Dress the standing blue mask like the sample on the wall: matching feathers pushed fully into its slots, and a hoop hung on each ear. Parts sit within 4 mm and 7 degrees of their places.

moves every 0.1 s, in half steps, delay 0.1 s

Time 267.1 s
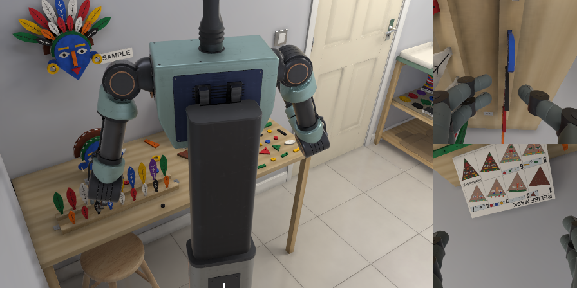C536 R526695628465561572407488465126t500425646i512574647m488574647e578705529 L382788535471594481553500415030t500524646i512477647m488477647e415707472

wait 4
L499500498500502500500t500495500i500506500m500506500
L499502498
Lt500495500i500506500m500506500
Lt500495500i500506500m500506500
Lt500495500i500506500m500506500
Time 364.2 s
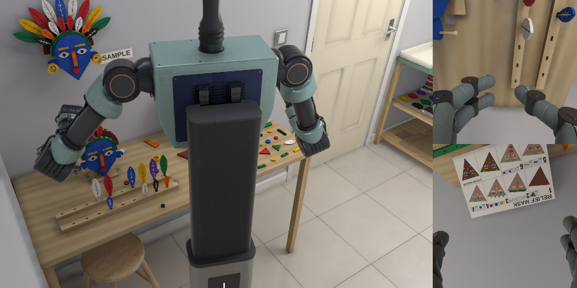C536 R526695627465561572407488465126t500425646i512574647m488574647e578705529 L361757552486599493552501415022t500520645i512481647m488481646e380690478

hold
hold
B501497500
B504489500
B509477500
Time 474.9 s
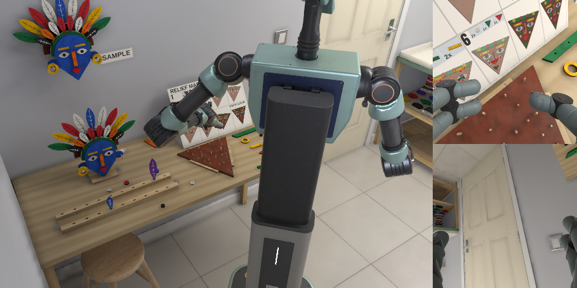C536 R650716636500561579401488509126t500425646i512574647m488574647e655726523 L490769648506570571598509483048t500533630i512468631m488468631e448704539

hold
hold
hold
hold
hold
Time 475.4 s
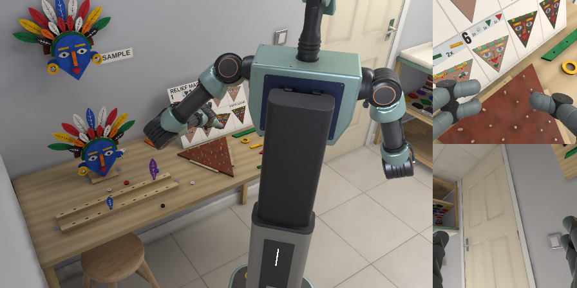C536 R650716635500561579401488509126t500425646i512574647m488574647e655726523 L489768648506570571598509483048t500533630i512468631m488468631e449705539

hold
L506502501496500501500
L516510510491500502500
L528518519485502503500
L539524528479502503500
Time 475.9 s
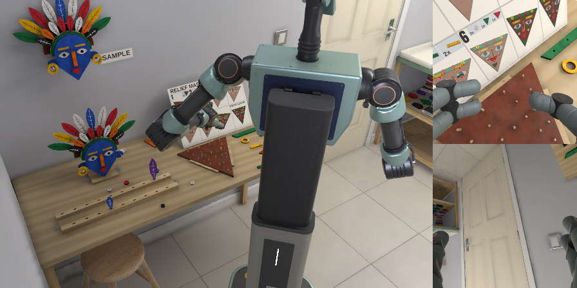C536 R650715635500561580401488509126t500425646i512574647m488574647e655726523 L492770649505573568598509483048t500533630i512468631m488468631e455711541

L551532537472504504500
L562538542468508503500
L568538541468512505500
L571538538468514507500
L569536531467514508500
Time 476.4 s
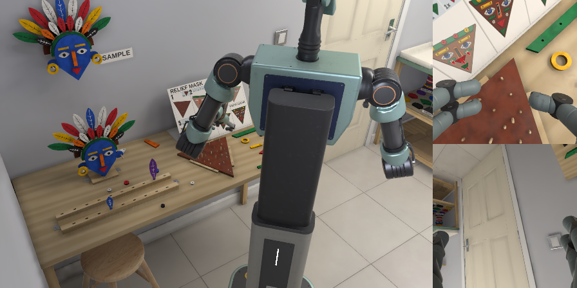C536 R650715635500561580401488509126t500425646i512574647m488574647e654726523 L505779658506587549597507475048t500533630i512468631m488468631e477726553

L569536529465514508500
L570536527467514508500
L568534525469514509500
L565532522469514507500
L557530520474512506500
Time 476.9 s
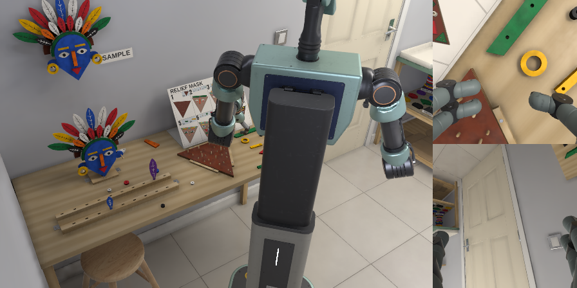C536 R650716635500561580401488509126t500425646i512574647m488574647e655726523 L525791666503599517591504460048t500533630i512468631m488468631e508727580

L546526515478510505500
L535522510483508504500
L521520505491504504500
L510518502496502501500
L500512498
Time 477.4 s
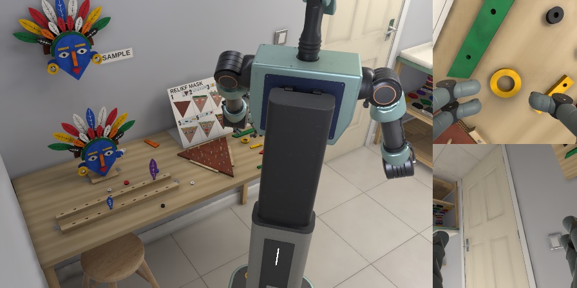C536 R651716635500561580401488509126t500425646i512574647m488574647e655726523 L535798669500600500588500453048t500533630i512468631m488468631e517720594

hold
hold
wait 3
L498498500
hold
L498496500
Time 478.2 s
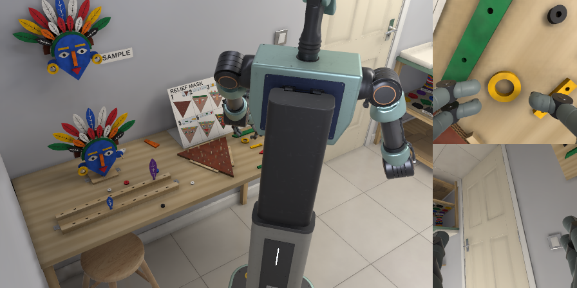C536 R651716635500561580401488509126t500425646i512574647m488574647e655726523 L535799669500600500588500453048t500533630i512468631m488468631e517720594

hold
hold
hold
L497510495
L498522493
L498526493501498502500
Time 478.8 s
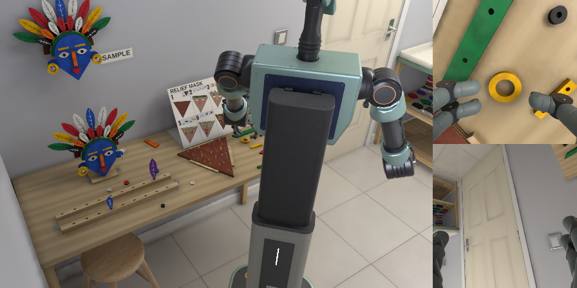C536 R650716635500561580401488509126t500425646i512574647m488574647e655726523 L535800669500600500588500453048t500533630i512468631m488468631e517720594

L499522496
L499514498500500500500
L500508498
hold
hold
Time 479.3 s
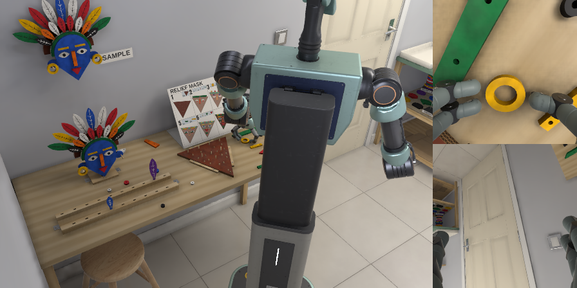C536 R650716635500561580401488509126t500425646i512574647m488574647e655726523 L535805668500600500588500453048t500533630i512468631m488468631e518719596

hold
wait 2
Lt500496499i500504499m500504499
Li500505499
hold
Lt500494500i500505500m500505500
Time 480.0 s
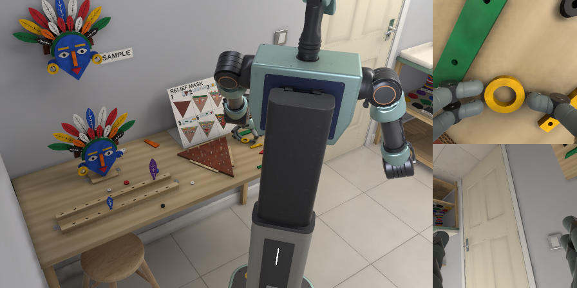C536 R650716635500561580401488509126t500425646i512574647m488574647e655726523 L535805669500600500588500453041t500530629i512472631m488471631e518719596

Li500505500m500505500
Li500505500m500505500
Lt500502500i500500499m500505500
Lt500501499i500501499m500501499
Lt500498499i500502499m500501499
hold
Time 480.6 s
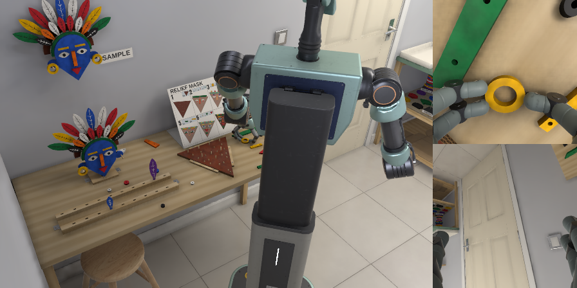C536 R650716635500561580401488509126t500425646i512574647m488574647e655726523 L535805668500600500588500453035t500528629i512475630m488476631e518719596

L498494500t500496499i500503499m500502499
L498480500
L495464497500500498500i500503499
L487450493503498495500i500504499m500503499
L476444490507496489500t500496499
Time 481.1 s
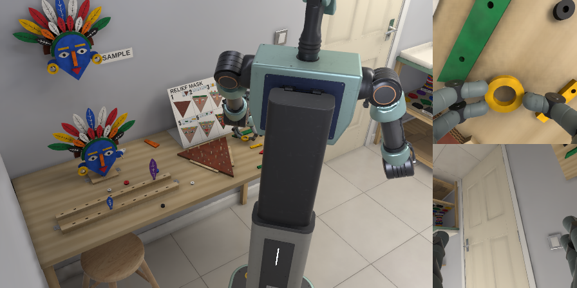C536 R651716635500561580401488509126t500425646i512574647m488574647e655726523 L534799668501600501589499454034t500527629i512476630m488476630e516721592

L456454485512492482500t500495498i500505499m500504499
L437468479518492478500
L425482469523494475500t500494498
L420488466527494476500
L419492462528494478500
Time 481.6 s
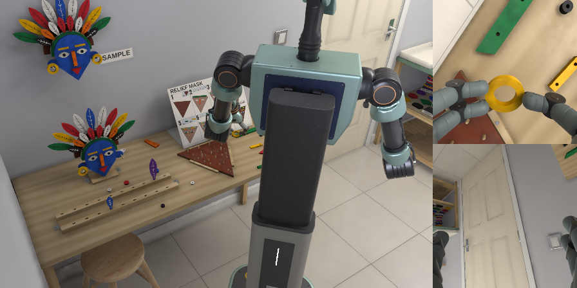C536 R650715635500561580401488509126t500425646i512574647m488574647e655726523 L518791663519596519590490458033t500526629i512476631m488476630e492728573

L416494457530494478500
L419492454529492480500
L423490454527490484500
L428490458524490487500
L432490459523490489500
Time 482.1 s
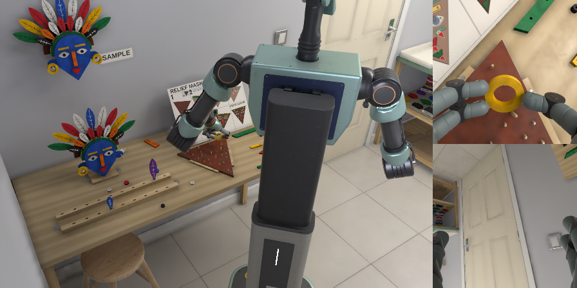C536 R650715635500560580401488509126t500425646i512574647m488574647e655726523 L498789652531584544591486462033t500526630i512476631m488476630e461717552

L431488461523490491500
L430486465522488493500
L431486469522488495500
L431486469521488497500
L429484470521488497500
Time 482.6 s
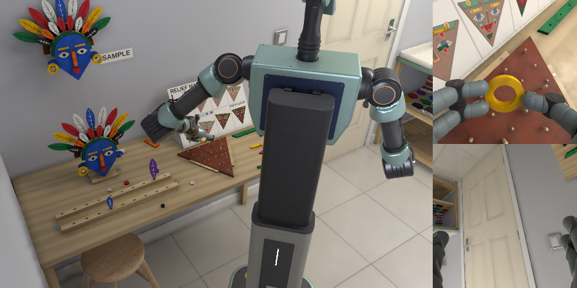C536 R650715635500561580401488509126t500425646i512574647m488574647e655726523 L479785643530572563594488469033t500526630i512476631m488476630e443699543

L430482475521488497500
L429482477523488499500
L426480474524488502500
L421474470526488502500
L415470469528488503500
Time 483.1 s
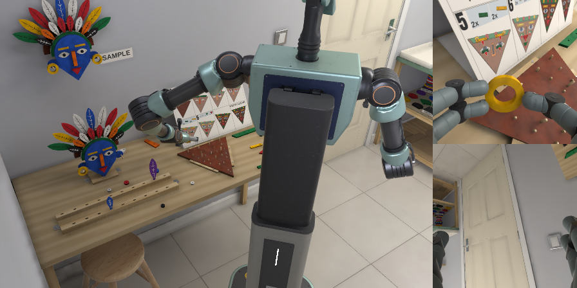C536 R650715635500561580401488509126t500425646i512574647m488574647e655726523 L459780637523557579597493477033t500526630i512476631m488476630e435685541

L411468466530488505500
L406466463531486508500
L403466458529484507500
L405468452529482507500
L407474449527478509500i500506498
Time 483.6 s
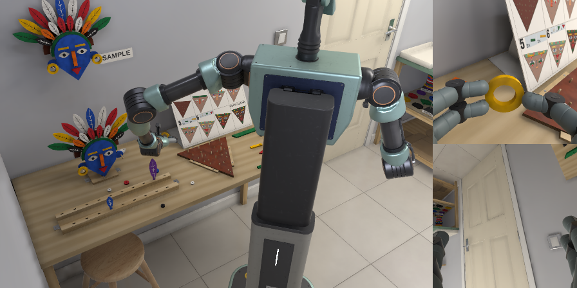C536 R650715635500561580401488509126t500425646i512574647m488574647e655726523 L434771627509536593599503489033t500526630i512476631m488476630e433678538

L409480443525474508500
L412488438521470507500
L418496433519468507500
L428506433516464504500
L438516433512462501500
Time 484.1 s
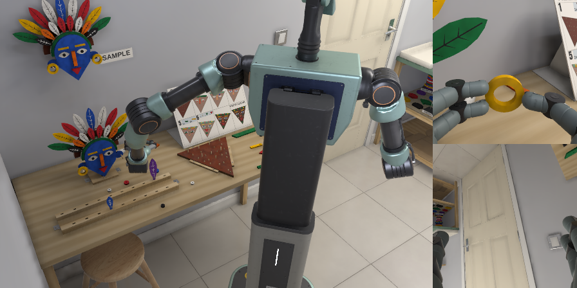C536 R650715635500561580401488509126t500425646i512574647m488574647e655726523 L410769611482518597598508517033t500526630i512476631m488476630e439685528

L450528436509462498500
L459538439505462495500
L473542448502464492500
L481542460502468492500
L486532480501478494500
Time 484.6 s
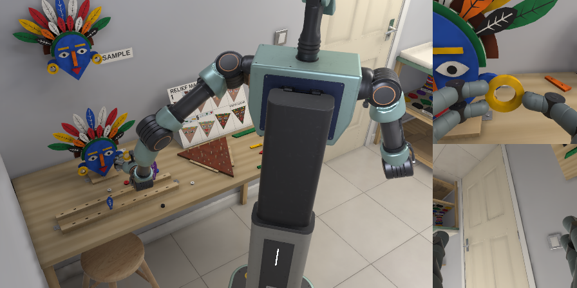C536 R650715634500561580401488509126t500425646i512574647m488574647e655726523 L399778596452516586588502548033t500526630i512476631m488476630e448696522

L488518499499488496500
L493506504499494496500
hold
hold
Li500506497m500503500
hold
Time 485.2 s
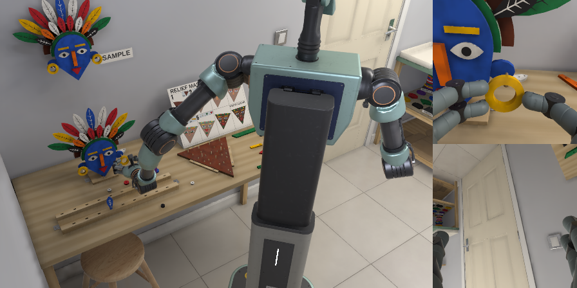C536 R650715635500561580401488509126t500425646i512574647m488574647e655726523 L398781596448517583585500553033t500526630i512476631m488476630e449698523

hold
hold
L502498500
hold
hold
hold
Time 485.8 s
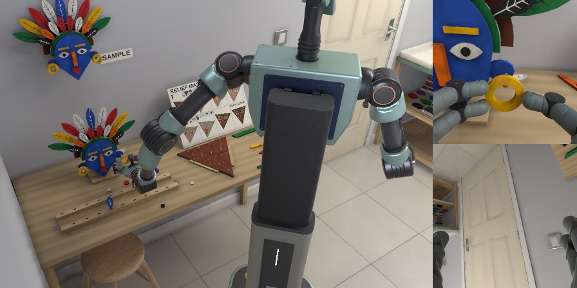C536 R650715635500561580401488509126t500425646i512574647m488574647e655726523 L398781596448517584585500553033t500526630i512476631m488476631e449698523

L496500509500504502500
L489500520500508502500
L484500525
L484500523
L489504520
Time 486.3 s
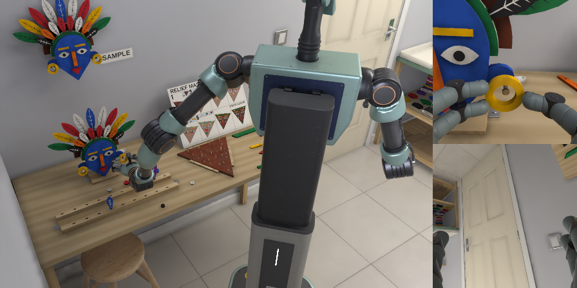C536 R650715635500561580401488509126t500425646i512574647m488574647e655726523 L395781601451517585587501550033t500526630i512476631m488476631e449700526

L493506513
L497508505
L500506502
L500504500
hold
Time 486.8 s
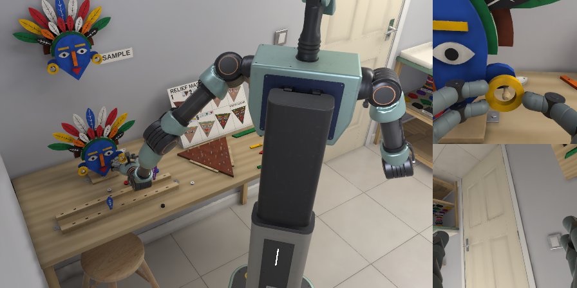C536 R650715635500561580401488509126t500425646i512574647m488574647e655726523 L394783603451517585587501550033t500526630i512476631m488476631e450703529

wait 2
Lt500497499i500503499m500502500
Lt500501500i500501500m500501500
Lt500502500i500498500m500498500
Lt500503500i500497500m500497500
Lt500504500i500495500m500494500
Lt500506500i500493500m500492500
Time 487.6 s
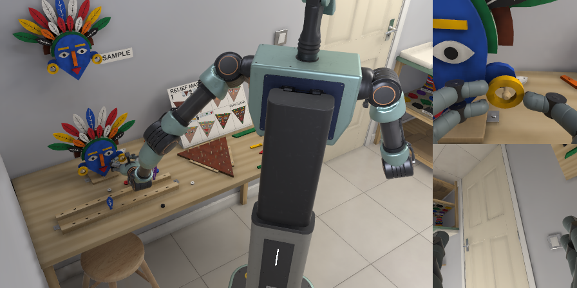C536 R650715635500561580401488509126t500425646i512574647m488574647e655726523 L394783603451517585587501550037t500528630i512474631m488474631e450703529

Lm500494500
hold
L503498497
L504496493
L508494485
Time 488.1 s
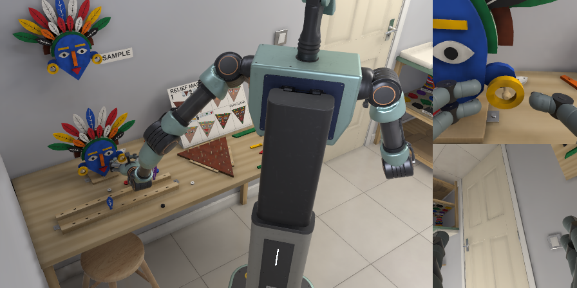C536 R650715635500561580401488509126t500425646i512574647m488574647e655726523 L394783603451517585587501550049t500534630i512468631m488468631e450703529

L514492477
L519492465
L524492461
L518492467
hold
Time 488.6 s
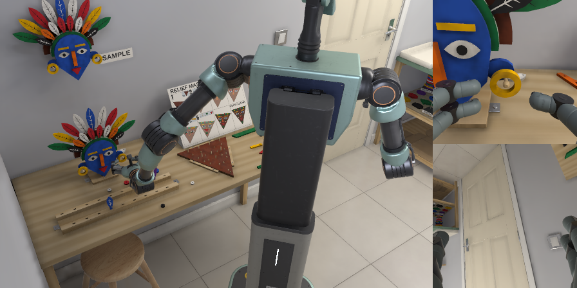C536 R650715635500561580401488509126t500425646i512574647m488574647e655726523 L397782597450517585587501550049t500534630i512468631m488468631e450700524

L503496497
hold
hold
L505486479508496502500t500503506i500491511m500491511
L513470456517492506500t500513515i500487515m500487515
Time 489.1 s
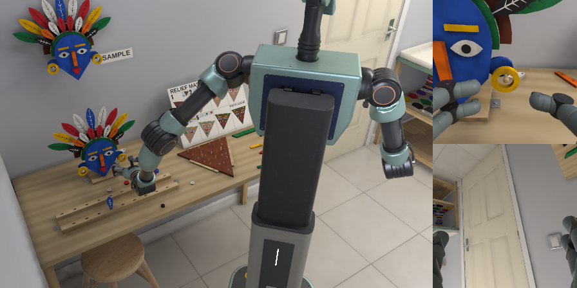C536 R650715635500561580401488509126t500425646i512574647m488574647e655726523 L399781595450516585586501550049t500534630i512468631m488467632e450699521

L521456431524488512500t500519515i500481514m500481513
L527444416529484515500t500515509
L534440411531482516500i500493502
L538440412533482516500
L539440417533482516500t500501500
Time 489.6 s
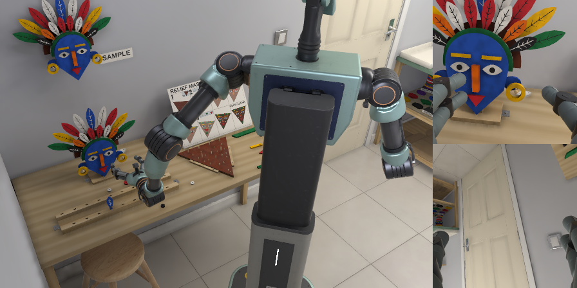C536 R650715634500560580401488509126t500425646i512574647m488574647e655726523 L405768575439491579579497561088t500553646i512447647m488447647e457697510

L538442421531484516500t500501500
L530454435525486514500
L522468452520490511500
L512482474
hold
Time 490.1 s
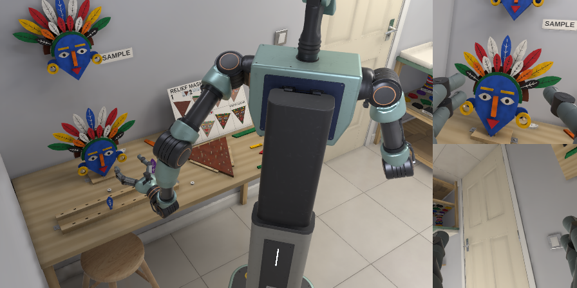C536 R650715634500560580401488509126t500425646i512574647m488574647e655726523 L413756558432467566572491569089t500554646i512447647m488447647e463697504

hold
hold
hold
hold
hold
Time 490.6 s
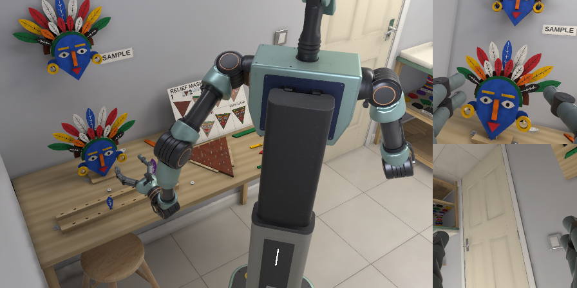C536 R650715634500561580401488509126t500425646i512574647m488574647e655726523 L413755557433467566572491569089t500554646i512447647m488447647e463697504

hold
hold
hold
hold
hold
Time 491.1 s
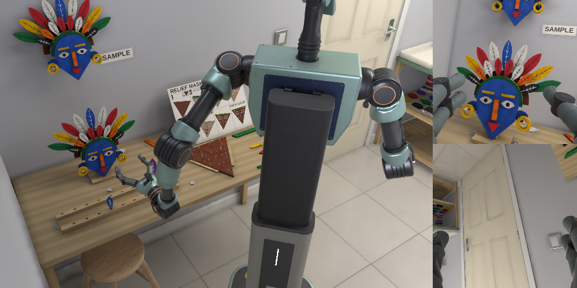C536 R650715634500561580401488509126t500425646i512574647m488574647e655726523 L413755557433467566572491569089t500554646i512447647m488447647e463697504

done
